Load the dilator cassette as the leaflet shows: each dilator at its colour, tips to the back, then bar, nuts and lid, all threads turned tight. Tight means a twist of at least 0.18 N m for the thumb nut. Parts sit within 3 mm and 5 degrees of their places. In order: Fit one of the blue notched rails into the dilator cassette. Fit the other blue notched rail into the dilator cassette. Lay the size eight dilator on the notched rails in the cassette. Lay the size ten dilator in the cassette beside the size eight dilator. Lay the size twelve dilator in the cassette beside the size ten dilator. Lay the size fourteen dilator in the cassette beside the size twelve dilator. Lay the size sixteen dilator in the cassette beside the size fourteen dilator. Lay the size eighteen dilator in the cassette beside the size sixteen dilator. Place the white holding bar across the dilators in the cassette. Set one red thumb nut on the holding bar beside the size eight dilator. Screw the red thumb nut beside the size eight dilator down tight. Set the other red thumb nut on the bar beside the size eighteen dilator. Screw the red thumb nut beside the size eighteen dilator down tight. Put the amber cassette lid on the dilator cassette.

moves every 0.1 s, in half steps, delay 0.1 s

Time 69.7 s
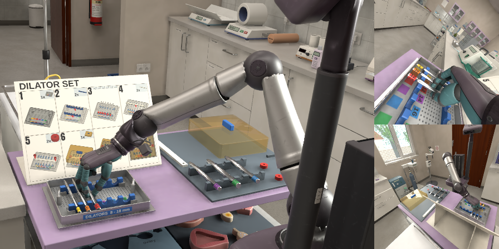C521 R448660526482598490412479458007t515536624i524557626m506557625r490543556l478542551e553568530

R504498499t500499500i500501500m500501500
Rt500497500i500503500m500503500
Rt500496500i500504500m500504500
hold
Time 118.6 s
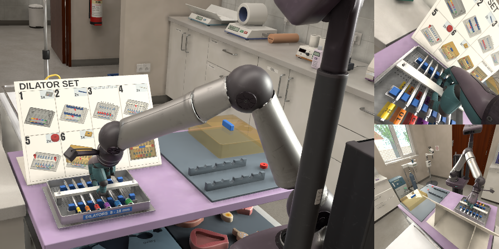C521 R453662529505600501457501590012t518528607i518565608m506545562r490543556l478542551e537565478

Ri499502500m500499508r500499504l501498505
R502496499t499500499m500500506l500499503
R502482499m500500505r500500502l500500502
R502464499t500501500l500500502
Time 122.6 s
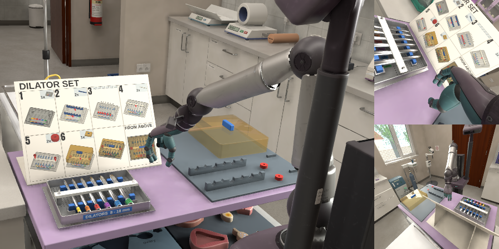C521 R495650563503600502414502551036t515521624i524572625m506572625r490540566l479539560e573552498

R613498567499458503500t500509498i499495499m500495499r500500498l500501498
R616498565499456503500t500502500i500498500m500499500r499500500l500501500
R620498563498456501500t500499500i500501500m500501500
R622498559498456501500i500502501l500500501
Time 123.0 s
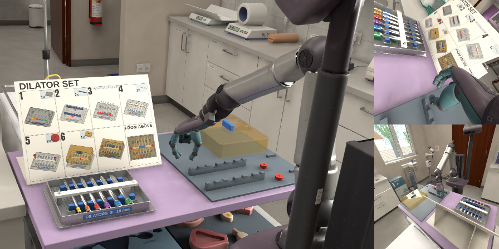C521 R516650575501600502403501525029t515525624i524569625m506570625r490540565l479540559e579552504

R625498552500456500500i500501500r500500501
R628498546500456500500
R629500540500456500500
R630500535497458499500
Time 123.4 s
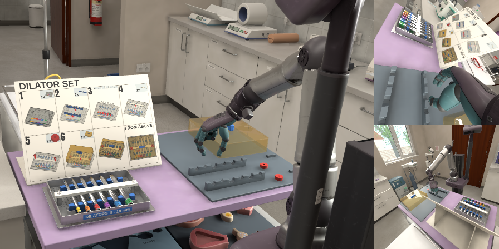C521 R537650584500600502400500499033t515523624i523570625m506571625r490540566l479539560e582554512

R631500532497458499500
R630500530497458499500
R626502528497460499500e521524558
R617504526499462498500
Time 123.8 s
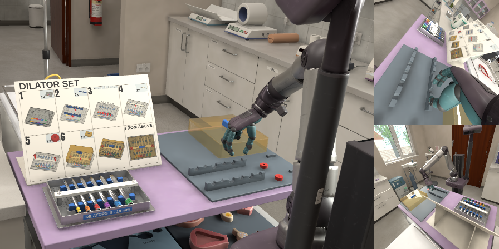C521 R559650590499600501403500474033t515523624i523570625m506571625r490540566l479539560e587558522

R602508522499466498500
R585512516499472498500
R564516513499480498500
R542520509500488500500
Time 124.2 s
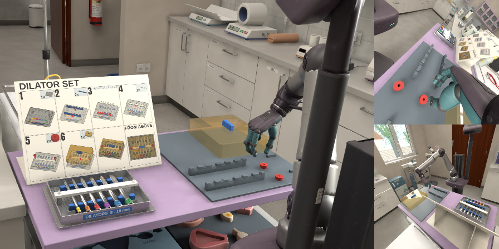C521 R574651593500600500409500459033t515523624i523570625m506571625r490540566l479539560e589561528

R521518503500492500500
hold
hold
hold
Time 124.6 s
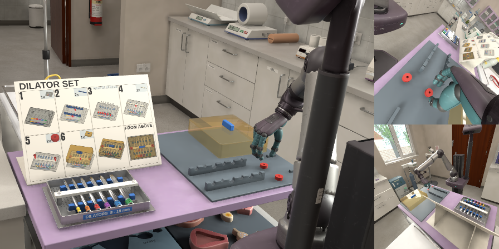C521 R578654594500600500411500454033t515523624i523570625m506571625r490540566l479539560e591563532

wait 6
R499502498
R499512498
R499526498
R500534500
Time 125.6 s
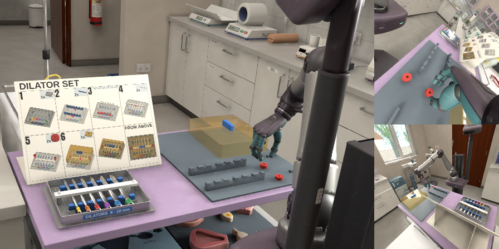C521 R577656594500600500411500454033t515523624i523570625m506571625r490540566l479539560e591563533

R502536499
R502532499
R501526497
hold
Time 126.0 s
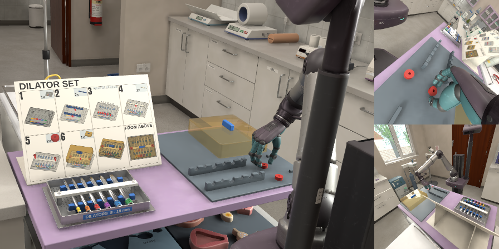C521 R578661594500600500411500454033t515523624i523570625m506571625r490540566l479539560e592565535

hold
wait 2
Rt500504500i500496500m500495500
hold
Ri500496500m500495500
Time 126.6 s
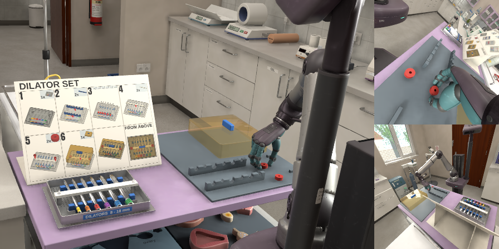C521 R578663594500600500411500454029t515524624i524569625m506569625r490540566l479539560e592565536

Rt500503500i500496500m500495500
Rt500503500i500496500m500495500
Ri500496500m500495500
Rt500498500i500495500m500495500
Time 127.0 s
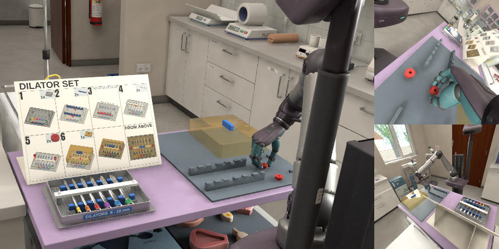C521 R578663594500600500411500454022t515527624i524564625m506564625r490540566l479539560e592565536

Rt500503499i500499499m500499499
Rt500508498i500499499m500498498r500500498l500500498
Rt501514497i499498499m500498498r500500497
R501490497t501512497i499496499m500496498l501500497
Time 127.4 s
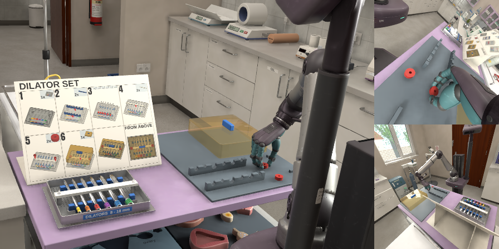C521 R578663594500600500411500454020t515528624i524563625m506562625r490540565l478539559e592565536

R501474497t501510498i499495499m500495498r500500497
R495448496500498500500i499494498m500494498r500500497l501501498
R485424491500494500500l501500498
R461420477500482500500r500500497l500500498
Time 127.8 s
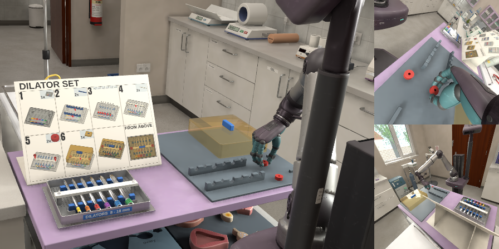C521 R577657594500600500411500454019t516529624i523563625m507562625r490540561l479540556e591563533

R430432462500468500500
R404458448500456500500r500501497l500500498
R388478442500448500500
R384490439500446500500r500501498l500501498
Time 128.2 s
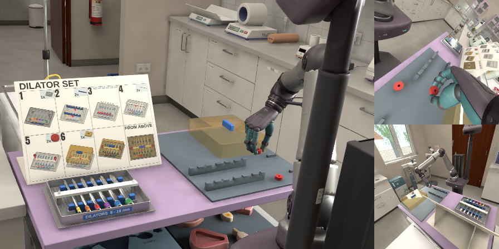C521 R565647588500600500422500438019t516529624i523563625m507562625r490540559l479540553e587560527

R383496438500446500500
R383498438500446500500
R385500437500446500500i500496499r500501499l500501499
R384498439498444501500e452506507
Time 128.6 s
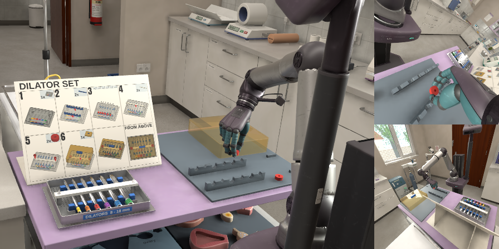C521 R547646579500600501442501418019t516529624i523563625m507562625r490541557l478541552e582559526

R384498439498446501500
R384498439500446500500r499501499
R385500437500446500500
R386500438500446500500
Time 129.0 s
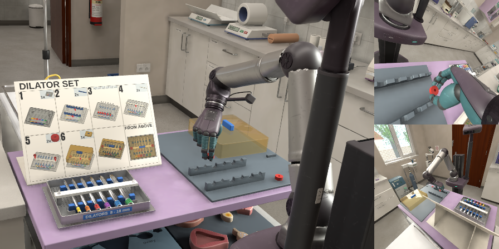C521 R525646567500600500476500403019t516529624i524563625m507562625r490542556l478542551e572561528

R386500438498446501500
R391498442498448501500
R400498446501452502500
R414498453501460502500
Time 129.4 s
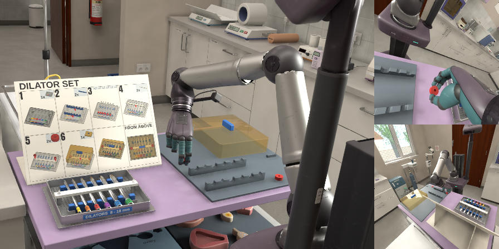C521 R505646557500600500508500400019t516529624i524563625m507562625r490542556l478542551e561566531

R429498460501466502500
R447498470500474500500
R462500479500480500500
R477500486
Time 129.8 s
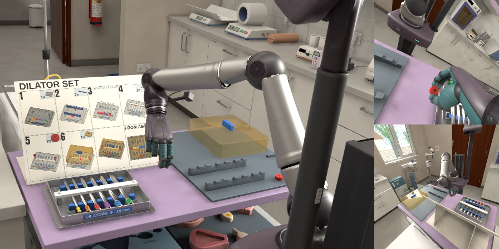C521 R493646550500600500527500404019t516529624i524563625m507562625r490542556l478542551e553570533

hold
hold
hold
hold
hold
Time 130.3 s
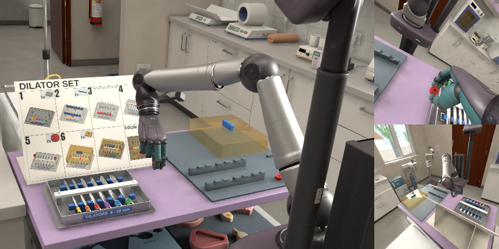C521 R490646549500600500530500405019t516529624i524563625m507562625r490542556l478542551e552571533

R504498499500498500500
R506498501
hold
R504498499
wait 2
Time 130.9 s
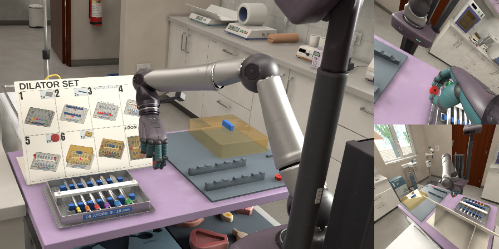C521 R491646549500600500531500405019t516529624i524563625m507562625r490542556l478542551e552571533

B500503500
B500511500
B500524500
B501537500
B501549500
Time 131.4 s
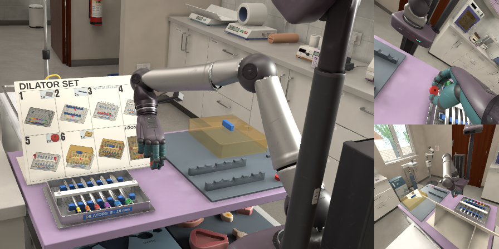C521 R486646547500600500531500405019t516529624i524563625m507562625r490542556l478542551e544571529

B502557500
Rt502511497m499496499r500501500 B502563500
B502566500
B501567500
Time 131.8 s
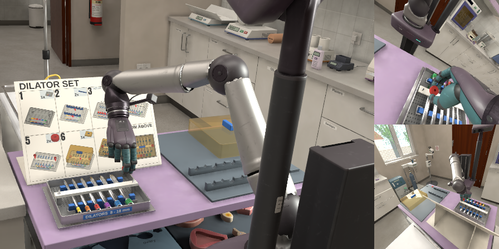C521 R464646536500600500531500405019t516529624i524563625m506562625r490543556l478542551e522571518

B501565500
B501561500
B501554500
B501545500
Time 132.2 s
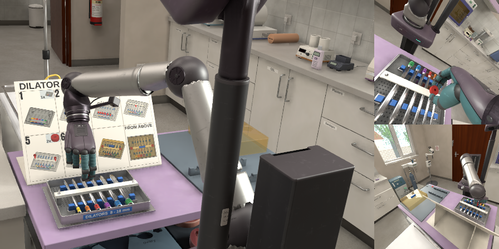C521 R440646523500600500531500405019t516529624i524563625m506562625r490543556l478542551e499571506

B501534500
Rt500510498i499494499m500495498 B501522500
hold
hold
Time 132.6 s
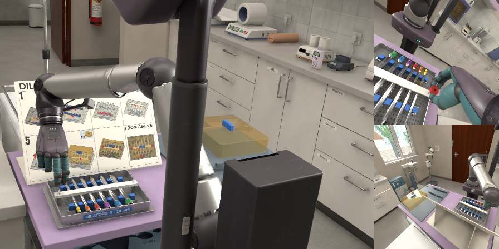C521 R428646518500600500531500405019t516529624i524563625m506562625r490543556l478542551e490571501

hold
hold
hold
hold
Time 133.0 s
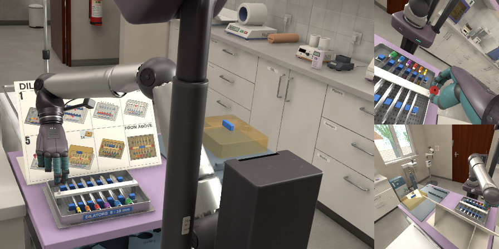C521 R429646518500600500531500405019t516529624i524563626m506562625r490543556l478542551e490571502

hold
hold
R503498501500486500500
R503500501500474500500
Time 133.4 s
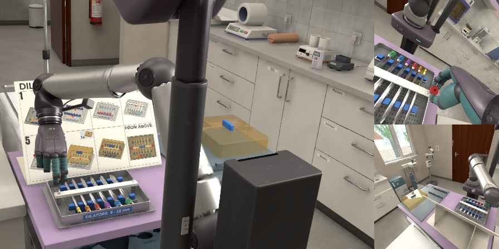C521 R429646518500600500533500405019t516529624i524563626m506562625r490543556l478542551e490571502

R502508499500462500500
R504514499500460500500
R504518499500470500500
R504518499500482500500
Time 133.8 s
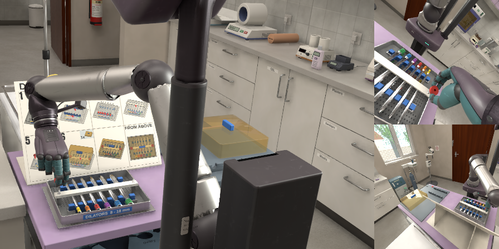C521 R429648518500600500552500415019t516529624i524563626m506562625r490543556l478542551e487573502

hold
hold
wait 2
R502504499
R501508497
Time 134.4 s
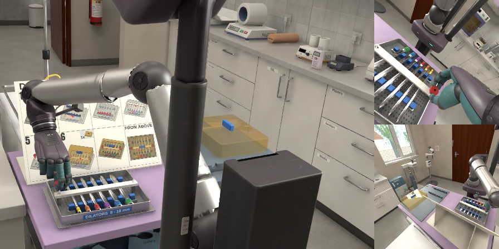C521 R429650518500600500555500416019t516529624i524563626m506562625r490543556l478542551e486574503

R501510497
R501510497
R502512499
R502514499
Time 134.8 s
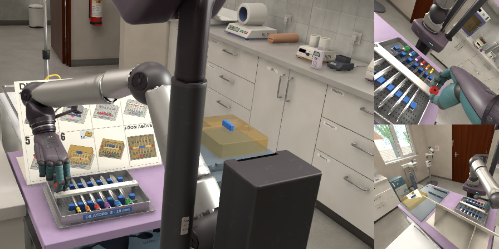C521 R429652518500600500555500416019t516529624i524563626m506562625r490543556l478542551e486574503

hold
hold
R503500498501500502500
Rt499510497i498494498m500496499
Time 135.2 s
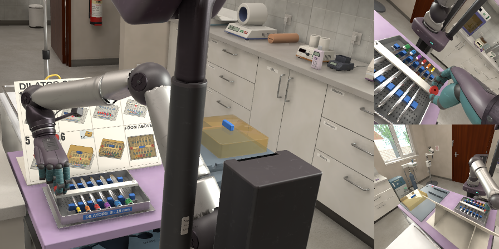C521 R428654518500600500555500416018t516529624i524563626m506562625r490543556l478542551e485575503

hold
R502500499500502500500
R502500499500514500500
R502500499500532500500
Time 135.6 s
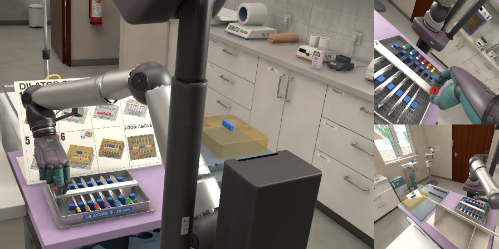C521 R429654518500600500554500416019t515529624i523563625m506562625r490543556l478542551e486574503

R500498500500558500500
R501498502500580500500
R501498502499604503500
R502498503499620503500
